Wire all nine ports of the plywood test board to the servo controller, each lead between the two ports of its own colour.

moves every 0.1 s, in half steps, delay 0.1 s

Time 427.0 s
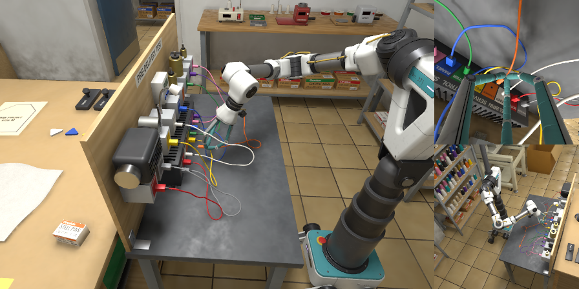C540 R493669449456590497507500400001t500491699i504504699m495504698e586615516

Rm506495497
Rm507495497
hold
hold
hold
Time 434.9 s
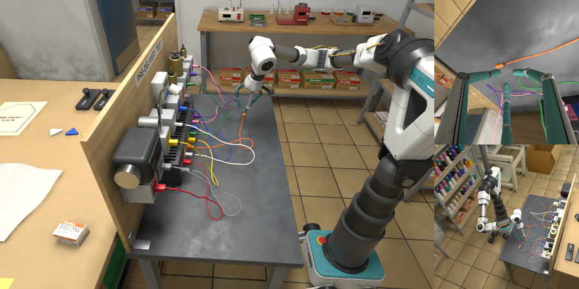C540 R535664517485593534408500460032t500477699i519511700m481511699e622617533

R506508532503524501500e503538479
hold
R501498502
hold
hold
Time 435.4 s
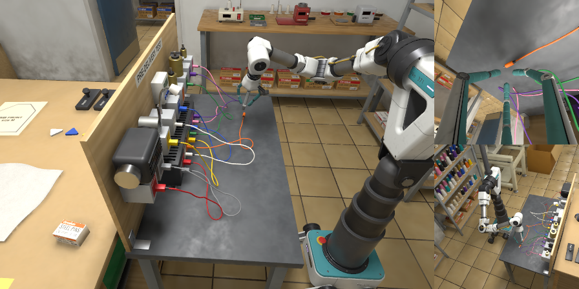C540 R536667525491592537403500476032t500477699i519511700m481511699e623625529

hold
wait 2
R503496501
R502496504 B500502500
R502498508 B500504500
R502498508 B500506500
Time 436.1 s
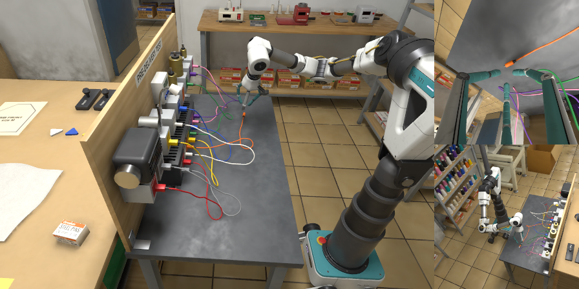C540 R536667525491592537403500476032t500477699i519511700m481511699e623625529

R502496510 B500507500
R504496514 B500508500
R504496518 B500508500
R504496522 B500509500
R503496525 B500511500
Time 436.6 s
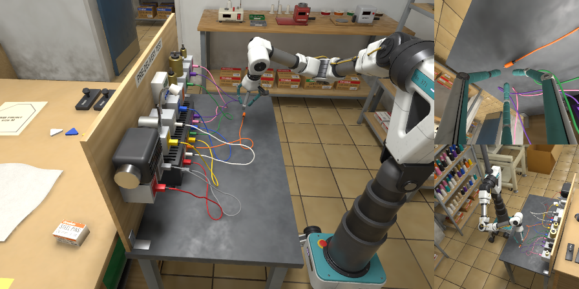C540 R536667524491592537403500476032t500477699i519511700m481511699e624624526

R504498527 B500512500
R504498527 B500513500
R503496530 B500513500
R502496532 B500514500
R503496536 B500515500
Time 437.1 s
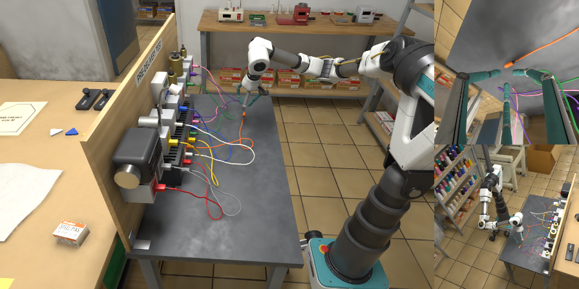C540 R536667524491592537403500476032t500477699i519511700m481511699e626622521

R503498536 B500515500
R505496535 B500516500
R504496538 B500516501
R504496538 B500516501
R504498538 B500516500
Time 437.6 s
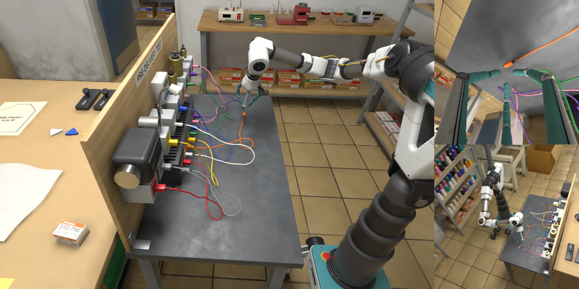C540 R536667524491592537403500476032t500477699i519511700m481511699e628619514

R503498540 B500517500
R503496540 B500517500
R504496538 B500517500
R504496538 B500516500
R504496538 B500516500
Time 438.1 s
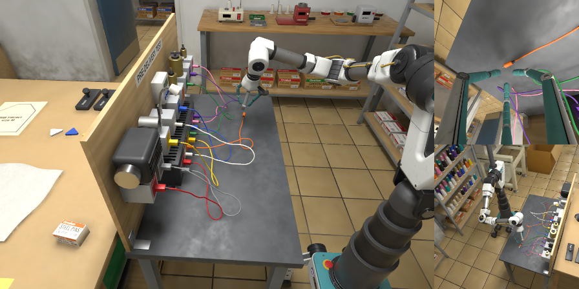C540 R536667524491592537403500476032t500477699i519511700m481511699e630616507

R504496538 B501515500
R505498535 B501515500
R504498533 B500514500
R503498531 B499513500
R504496529 B500512500
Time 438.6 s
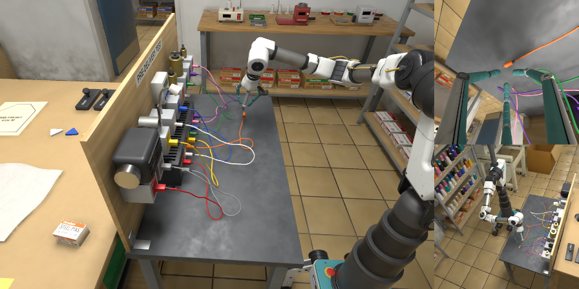C540 R536667524491592537403500476032t500477699i519511700m481511699e631614500

R504498527 B500512500
R503496525 B500511500
R504496522 B500510500
R503496521 B500509500
R501498517 B500508500
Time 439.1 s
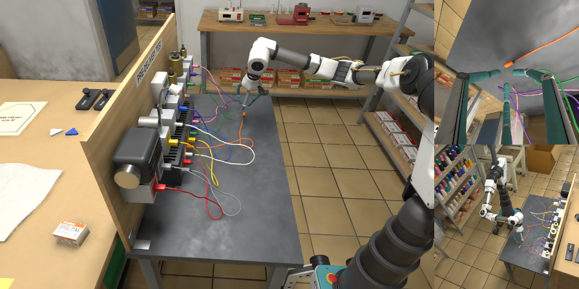C540 R536667525491592537403500476032t500477699i519511700m481511699e631612495

R502496514 B500506500
R503496512 B500505500
R502496510 B500504500
R503496505
hold
